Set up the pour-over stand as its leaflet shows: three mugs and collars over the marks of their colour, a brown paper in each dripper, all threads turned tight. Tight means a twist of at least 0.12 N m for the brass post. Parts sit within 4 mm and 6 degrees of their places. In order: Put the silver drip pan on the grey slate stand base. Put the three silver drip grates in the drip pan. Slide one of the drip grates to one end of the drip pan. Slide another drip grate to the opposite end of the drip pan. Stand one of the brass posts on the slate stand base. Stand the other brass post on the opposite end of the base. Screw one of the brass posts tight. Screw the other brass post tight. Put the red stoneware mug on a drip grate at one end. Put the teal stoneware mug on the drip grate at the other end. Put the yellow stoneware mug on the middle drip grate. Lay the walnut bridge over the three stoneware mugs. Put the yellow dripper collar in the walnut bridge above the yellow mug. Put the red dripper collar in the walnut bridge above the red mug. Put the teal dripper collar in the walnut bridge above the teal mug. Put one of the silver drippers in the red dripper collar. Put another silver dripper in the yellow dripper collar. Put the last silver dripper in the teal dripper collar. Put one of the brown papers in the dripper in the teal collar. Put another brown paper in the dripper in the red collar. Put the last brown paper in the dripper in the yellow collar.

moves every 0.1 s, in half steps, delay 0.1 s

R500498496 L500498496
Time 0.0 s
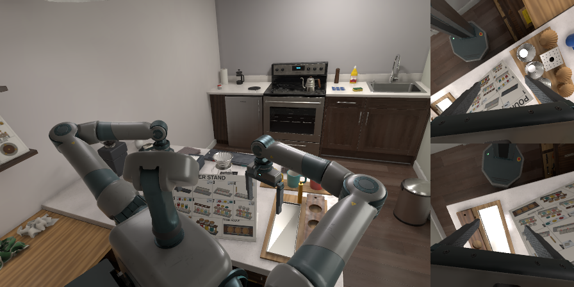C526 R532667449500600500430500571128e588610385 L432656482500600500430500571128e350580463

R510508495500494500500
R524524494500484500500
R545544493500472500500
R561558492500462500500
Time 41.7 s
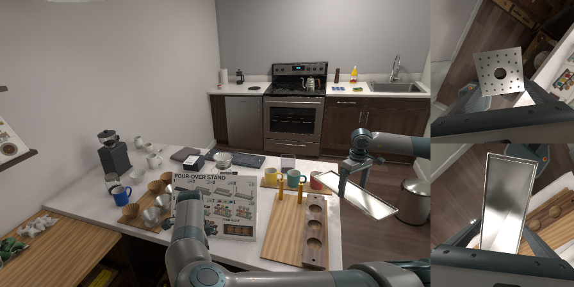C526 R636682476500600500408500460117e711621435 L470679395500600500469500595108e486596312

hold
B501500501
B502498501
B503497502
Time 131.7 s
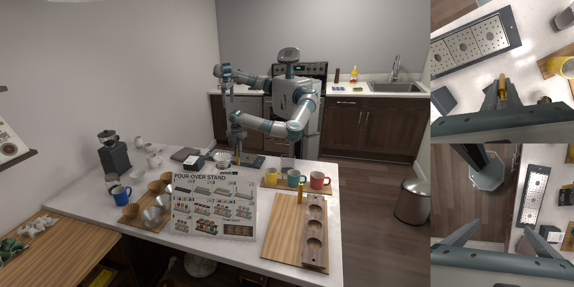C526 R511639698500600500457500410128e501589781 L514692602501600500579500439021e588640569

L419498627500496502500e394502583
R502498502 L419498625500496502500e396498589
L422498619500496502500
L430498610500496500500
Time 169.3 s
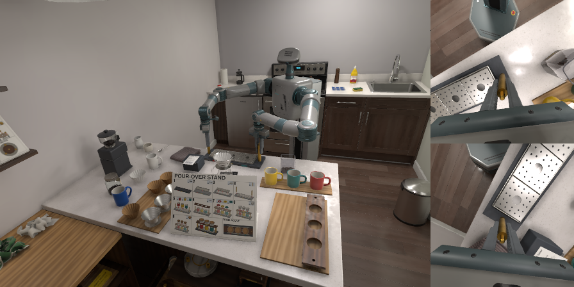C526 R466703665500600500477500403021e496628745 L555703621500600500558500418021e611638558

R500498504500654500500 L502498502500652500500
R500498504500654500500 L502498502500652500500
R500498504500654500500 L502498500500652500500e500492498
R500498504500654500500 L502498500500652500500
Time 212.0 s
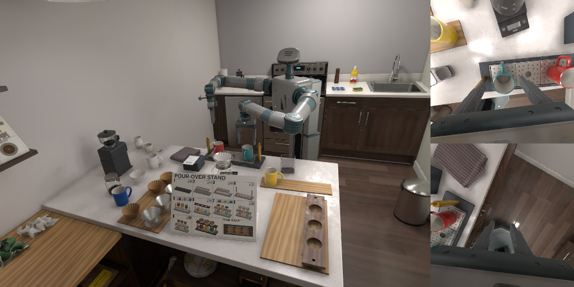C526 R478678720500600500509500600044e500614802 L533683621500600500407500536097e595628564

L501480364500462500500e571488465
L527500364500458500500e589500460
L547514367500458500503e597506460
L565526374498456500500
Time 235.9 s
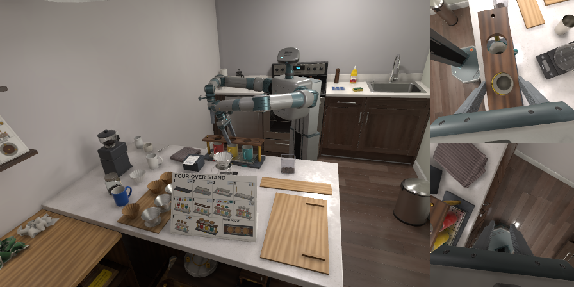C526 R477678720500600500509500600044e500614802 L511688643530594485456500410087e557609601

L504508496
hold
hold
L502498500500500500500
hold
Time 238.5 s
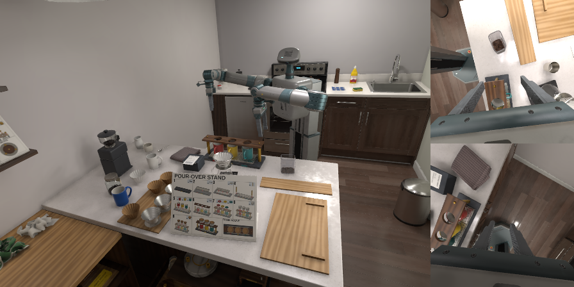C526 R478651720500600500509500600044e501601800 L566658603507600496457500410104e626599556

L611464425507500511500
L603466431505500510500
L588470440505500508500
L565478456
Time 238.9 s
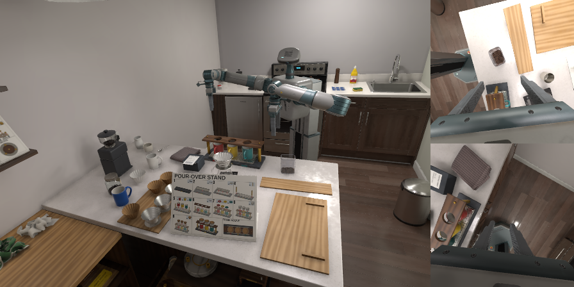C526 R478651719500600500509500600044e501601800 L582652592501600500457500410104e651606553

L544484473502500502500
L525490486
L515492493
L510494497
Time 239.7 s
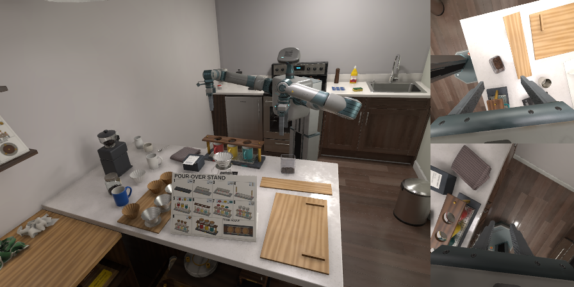C526 R478651719500600500509500600044e501601799 L587651589500600500456500410104e659609553

hold
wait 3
L500498506
hold
hold
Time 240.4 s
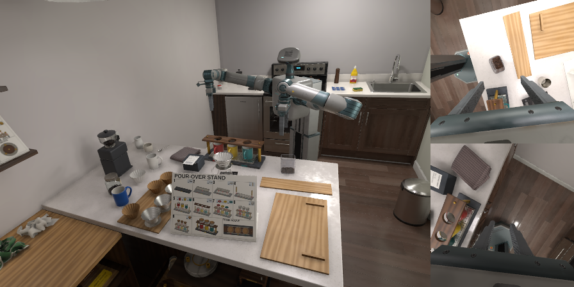C526 R478651719500600500509500600044e501601799 L586651589500600500456500410104e659609553

hold
hold
hold
B500497503
B499493509
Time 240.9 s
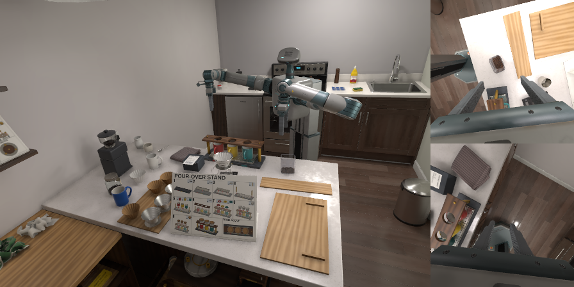C526 R478651719500600500509500600044e501601799 L586651589500600500457500410104e659609553

B499487516
B498482522
B498476528
B498471534
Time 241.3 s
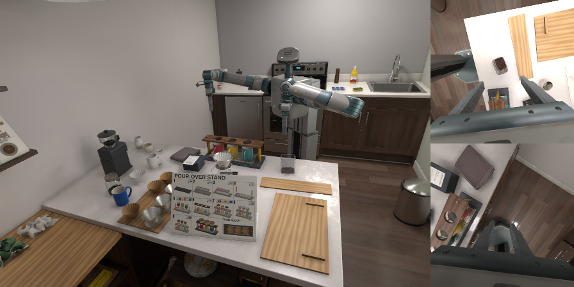C526 R476651716500600500503500600044e494601798 L592651593500600500462500407104e667609561

B498466541
B497462547
B497457552
B498453557
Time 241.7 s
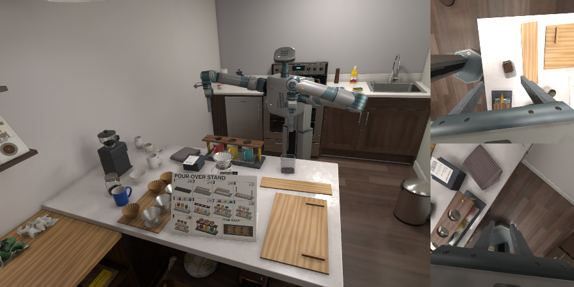C526 R472651709500600500490500599044e480601793 L604651602500600500474500403104e682609580

B498448562
B497445567
B497441572
B498438576
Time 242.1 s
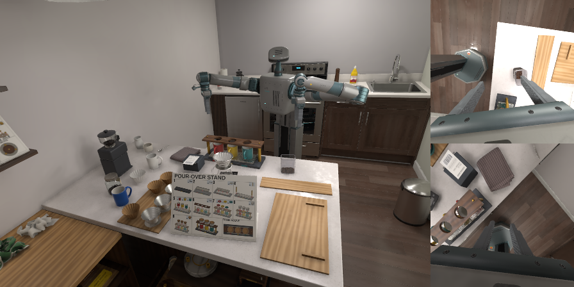C526 R469651699500600500471500596044e461601782 L619651618500600500493500400104e699609612

B498435579
B498433581
B498430584
B498429586
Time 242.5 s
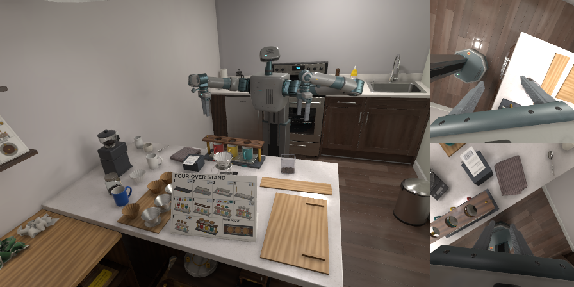C526 R468651683500600500447500585044e441601764 L633651645499600500520500402104e712609654

B498428588
B498427589
L500498502 B498426590
B498426590
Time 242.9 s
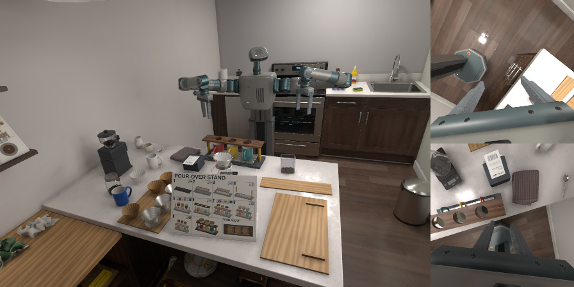C526 R471651668500600500427500568044e424601739 L641651673499600500544500410104e714609702

B498426589
B498427588
B498428587
B498430586
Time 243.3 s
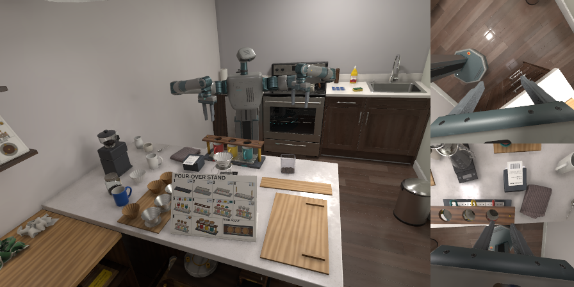C526 R476651656500600500414500551044e414601712 L640651699500600500563500422104e704609749

B498432583
B498434580
B498436577
B498439573
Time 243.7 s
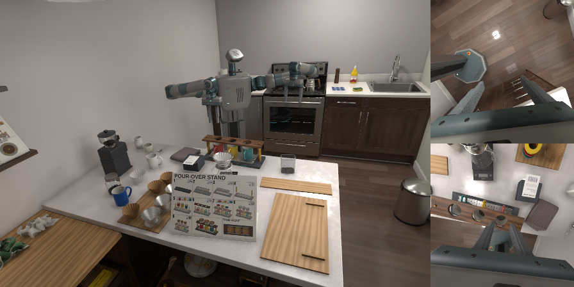C526 R484651645500600500404500529044e411601685 L635651725500600500579500439104e685609788

B497443569
B497447565
B497451560
B498455554
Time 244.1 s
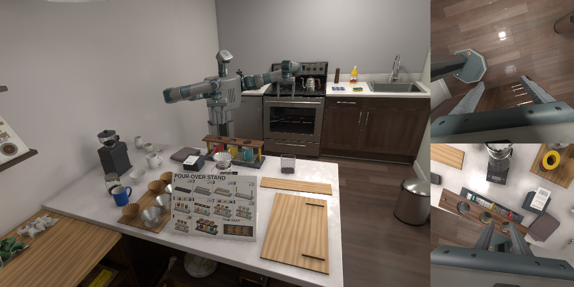C526 R494651637500600500400500509044e414601663 L624651746500600500590500457104e663609816

B498460549
B498465544
B497469538
B498474531
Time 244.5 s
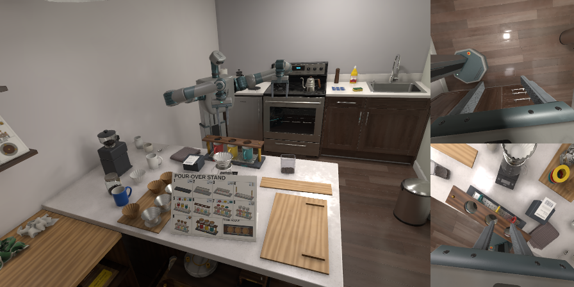C526 R500651634500600500400500497044e418601649 L616651757500600500595500468104e645609833

B498479525
B499485518
B499490512
hold
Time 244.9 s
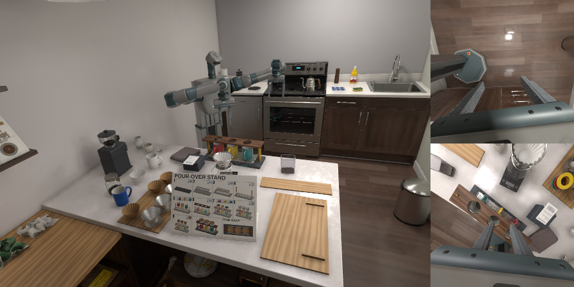C526 R502651632500600500400500492044e420601642 L613651762500600500596500472104e637609839

hold
hold
B500497504
B501487518
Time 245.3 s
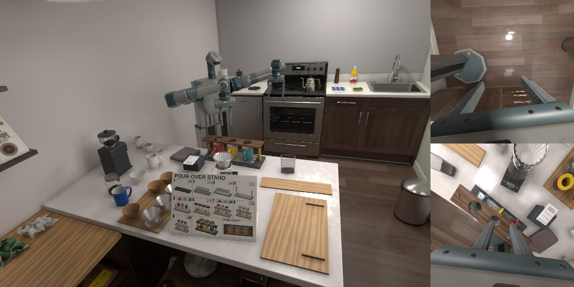C526 R504651633500600500400500491044e420601642 L613651763500600500596500473104e636609840

B503473536
B505462550
B505458555
B504461552
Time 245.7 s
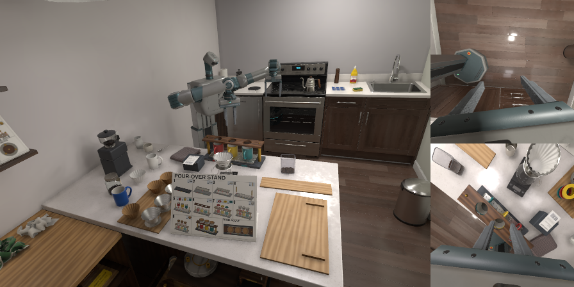C526 R512651628500600500402500479044e429602627 L605651771500600500599500485104e618609851

B503471539
B502486520
hold
hold
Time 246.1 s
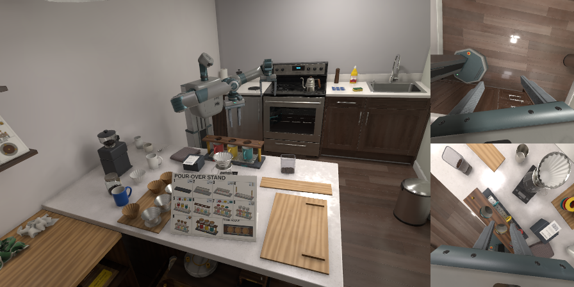C526 R518651627500600500404500472044e435601620 L600651775500600500600500492104e608609856

hold
hold
hold
hold
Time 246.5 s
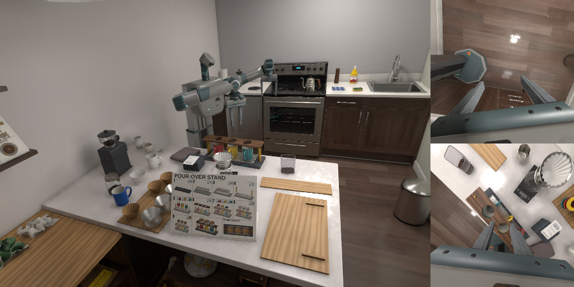C526 R519651627500600500404500472044e435601620 L601651776500600500600500492104e608609857

hold
hold
hold
hold
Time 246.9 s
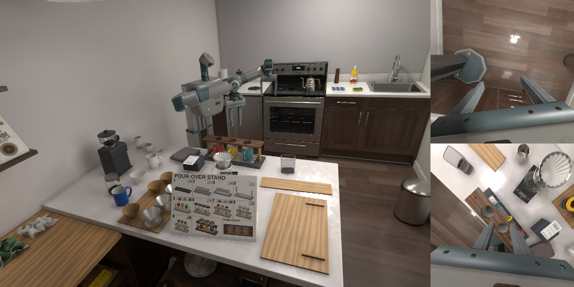C526 R518651627500600500404500472044e435601620 L601651776500600500600500492104e608609856

hold
hold
R496502500 L496502500
R498514500e504518500 L498514500e502516496
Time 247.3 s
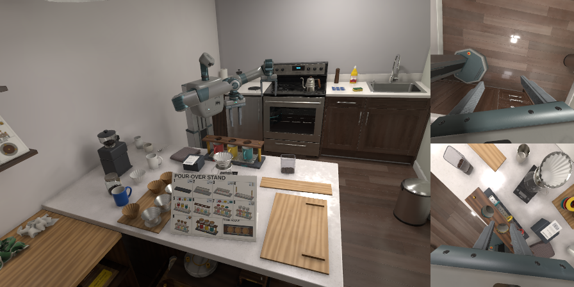C526 R518651627500600500404500472044e435601620 L600651776500600500600500492104e608609856

R498534502e504536500 L498532502e502534496
R498552502e504554500 L498552502e502550498
R498564502e504562498 L498562500e502558498
R498564500e502562498 L498562500e502558498
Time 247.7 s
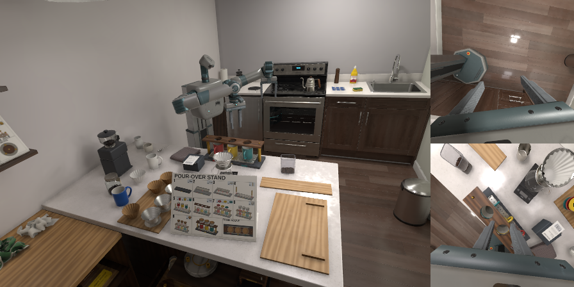C526 R519659627500600500404500472044e435608620 L601659776500600500600500492104e608616857

R496556500e502558500 L496556500e502554498
R496542500e504550502 L496540502e502550494
Le502534494
hold
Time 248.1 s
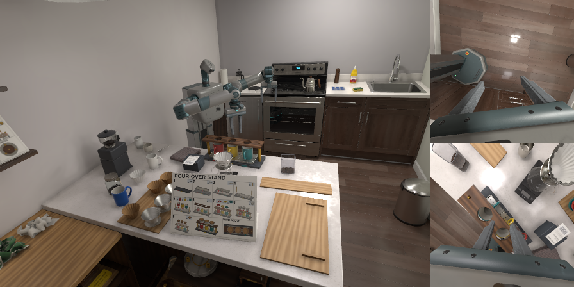C526 R518666627500600500404500472044e435616620 L601666776500600500600500492104e608624857

hold
hold
R475508488500500500504
R450518473500500500510
R417532452
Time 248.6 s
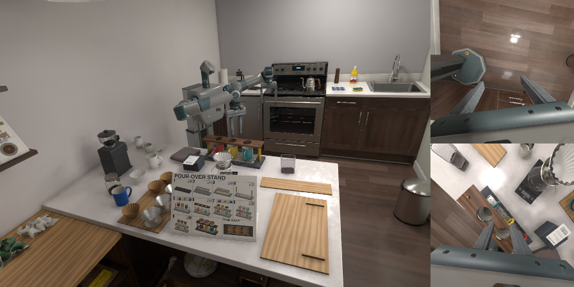C526 R517666626500600500404500472054e433617620 L601666776500600500600500492104e608625856

R394540439500498500507
R380546432
R376548429500498500506
R376548429500498500500
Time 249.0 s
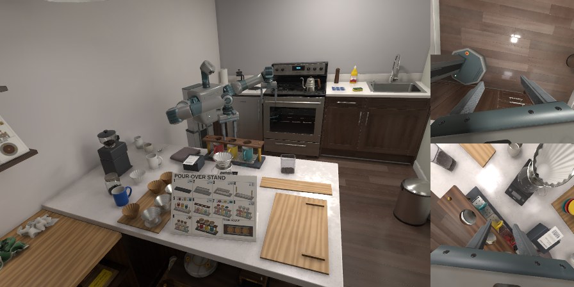C526 R499674615500600500404500471067e416624619 L600666776500600500600500492104e608625856

R377548427500498500507
R377548427e394532519
R375548427500498500507
R374548429
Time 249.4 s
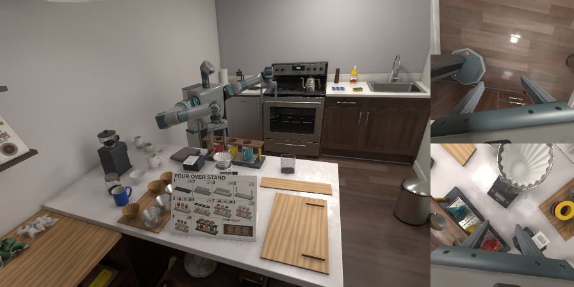C526 R483680605500600500405500470081e398629622 L600666776500600500600500492104e608625856

R376548429498498500506
R376548429
R377548427498498502507
R376548429
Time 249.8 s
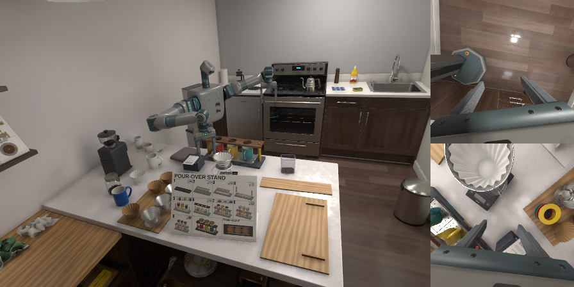C526 R463688594501600500405501469094e383635627 L600666776500600500600500492104e608625856

R377548427500498500506
R376548429500498500500
R378546430498498500504
R390542438
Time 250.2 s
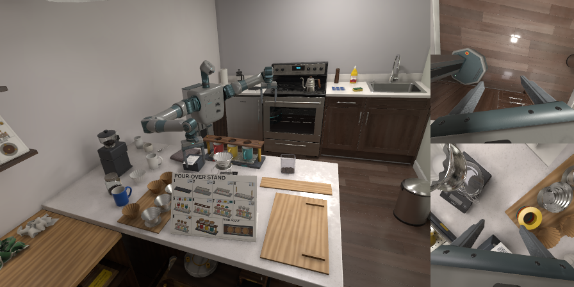C526 R444696582501600501405501468104e373638632 L600666776500600500600500492104e608625856

R407534448
R434524465
R457514477 L500500502
R477508488
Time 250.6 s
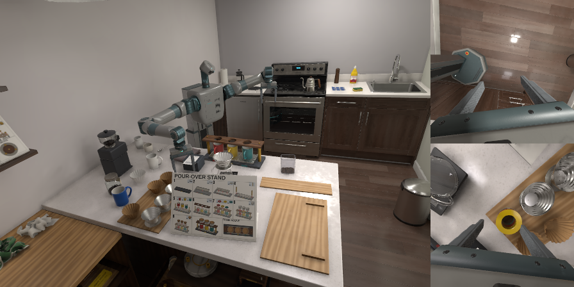C526 R430702574501600500405501468104e369640634 L600666775500600500600500492104e608625856

R486504495
R492500497
R494500498500498500500
hold
